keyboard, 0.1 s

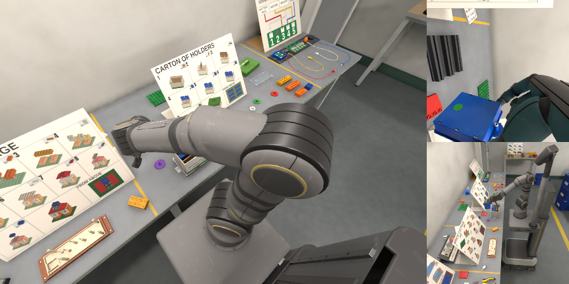R -190 465 386, 38 77 51, -78 -2 62, 37, tips 13 5 104, 13 73 105, 5 36 59. Base. Head -40 55. Camera 1467, 0 82 58, 100 0 0

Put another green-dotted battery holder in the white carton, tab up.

> d17 r4 s11 e7 x4
